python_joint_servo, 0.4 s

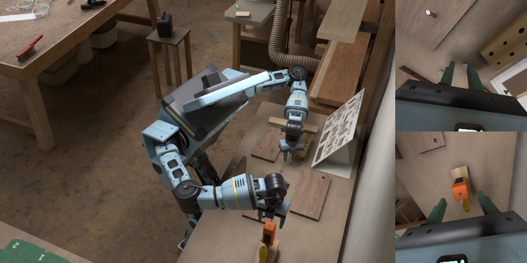R joints 127 35 -85 77 95 -102 118, 592 -237 1038, 0 0 -100, 97 25 0, 72. L joints 122 62 -115 126 79 -72 22, 393 280 824, 1 0 -100, 70 72 0, 30. Torso joints 399. Base. Camera 983 -1032 2312, -50 54 -68, 76 65 -5
right.servo_j([2.217, 0.610, -1.488, 1.339, 1.661, -1.775, 2.057])
right.gripper.move(0.072)
left.servo_j([2.125, 1.082, -1.999, 2.206, 1.376, -1.256, 0.378])
left.gripper.move(0.030)
torso.move(0.399)
base.move(0.000, 0.000, 0.000)

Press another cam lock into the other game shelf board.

left.servo_j([2.094, 1.059, -2.001, 2.147, 1.366, -1.229, 0.349])
